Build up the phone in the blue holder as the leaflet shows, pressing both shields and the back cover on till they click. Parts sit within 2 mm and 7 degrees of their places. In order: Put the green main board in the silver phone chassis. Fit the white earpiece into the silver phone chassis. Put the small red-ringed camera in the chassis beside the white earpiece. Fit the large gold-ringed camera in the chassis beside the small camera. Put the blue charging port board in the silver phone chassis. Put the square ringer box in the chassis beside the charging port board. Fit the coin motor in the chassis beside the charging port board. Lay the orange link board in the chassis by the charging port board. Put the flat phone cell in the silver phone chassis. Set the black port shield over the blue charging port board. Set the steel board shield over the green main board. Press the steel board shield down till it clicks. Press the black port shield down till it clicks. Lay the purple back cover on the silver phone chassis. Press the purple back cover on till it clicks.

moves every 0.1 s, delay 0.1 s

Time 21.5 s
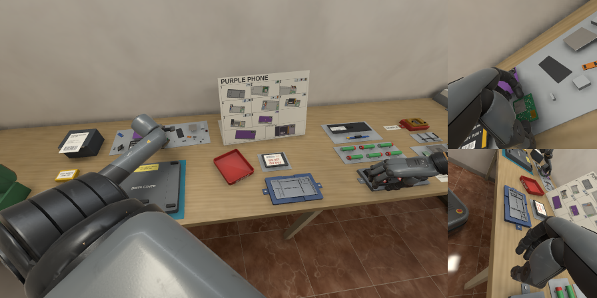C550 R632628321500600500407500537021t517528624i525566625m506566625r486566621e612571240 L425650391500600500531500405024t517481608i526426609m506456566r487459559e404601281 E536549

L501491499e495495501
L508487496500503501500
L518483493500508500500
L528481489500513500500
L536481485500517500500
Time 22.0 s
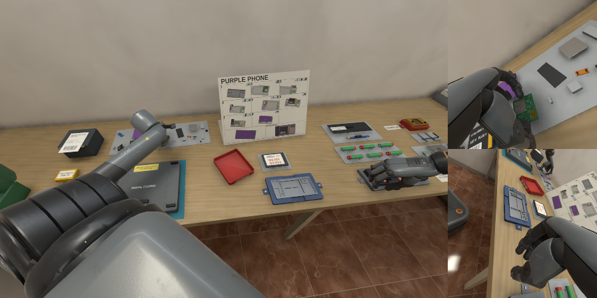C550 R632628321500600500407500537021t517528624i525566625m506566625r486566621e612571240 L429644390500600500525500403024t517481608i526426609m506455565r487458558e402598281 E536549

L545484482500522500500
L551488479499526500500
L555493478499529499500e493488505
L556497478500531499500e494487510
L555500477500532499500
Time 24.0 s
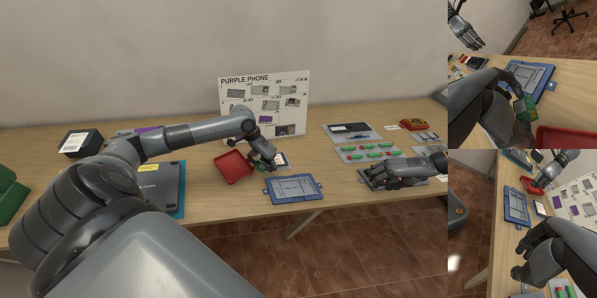C550 R632628321500600500407500537021t517528624i525566625m506566625r486566621e612571240 L538637347500600500412500547024t517481608i526426609m506455565r487458558e437591327 E536549

L556501478500531499500
L555503478500529499500
L550506480501525500500
L545510482501521500500
L536513486500516499500
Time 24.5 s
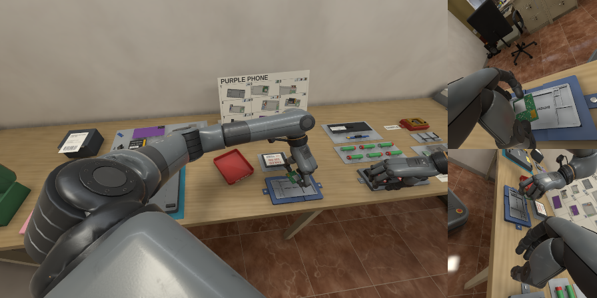C550 R632628321500600500407500537021t517528624i525566625m506566625r486566621e612571240 L569639335499600500451500587024t517481608i526426609m506455565r487458558e477589330 E536549

R499499500 L526514490500512499500
L517512494501507500500
L511509496501504500500
L505507498500502499500
L501505500
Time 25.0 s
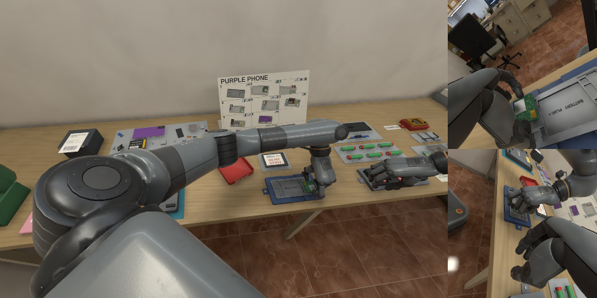C550 R632628321500600500407500537021t517528624i525566625m506566625r486566621e612571240 L583646329499600500472500596024t517481608i526426609m506455565r487458558e499585323 E536549

R500500500 L500503500
hold
hold
hold
L500501501
L499502503
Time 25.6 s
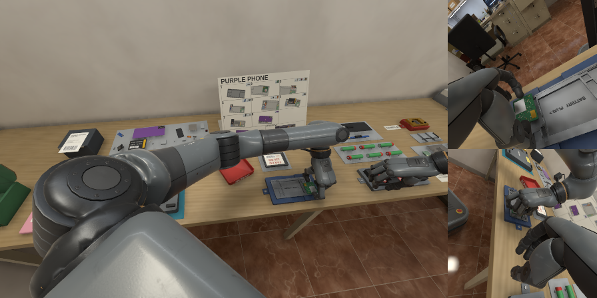C550 R632628321500600500407500537021t517528624i525566625m506566625r486566621e612571240 L583647329500600500471500596024t517481608i526426609m506455565r487458558e499585323 E536549

L499503503
L499503502
L500502501
L500502500
hold
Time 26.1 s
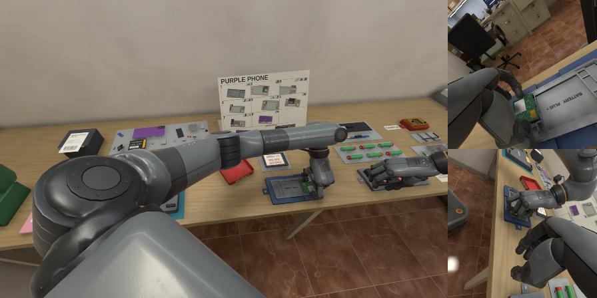C550 R632628321500600500407500537021t517528624i525566625m506566625r486566621e612571240 L583648331500600500471500596024t517481608i526426609m506455565r487458558e500585322 E536549

L499501500
L500501500
L500501500
L500501500
hold
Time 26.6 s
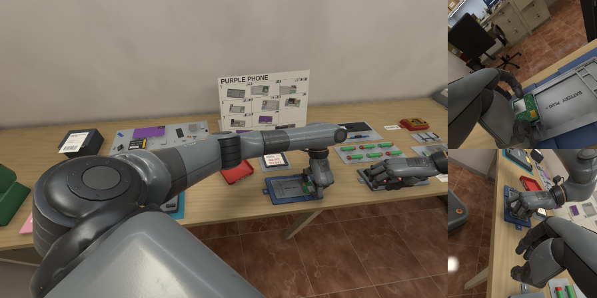C550 R632628321500600500407500537021t517528624i525566625m506566625r486566621e612571240 L583649331500600500471500596024t517481608i526426609m506455565r487458558e500585322 E536549

L500501500
hold
L500501500
hold
L500500500 B500500500
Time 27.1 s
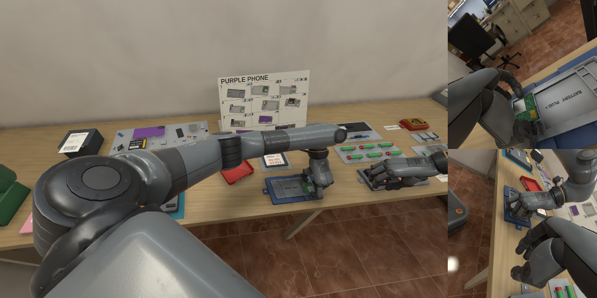C550 R632628321500600500407500537021t517528624i525566625m506566625r486566621e612571240 L583649331500600500471500596024t517481608i526426608m506455565r487458558e500585322 E536549

hold
hold
hold
Lt500496499i500503500
hold
L499500500t500498499i500502500
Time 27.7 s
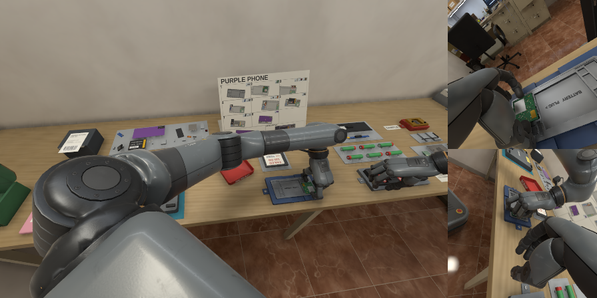C550 R632628321500600500407500537021t517528624i525566625m506566625r486566621e612571240 L583649331500600500471500596024t517481608i526426609m506455565r487458558e500585322 E536549

Lt500499500i500501500
Lt500501500i500500499
Lt500502500i500499499
L500500499t500503500i500497500
Lt500503500i500496500
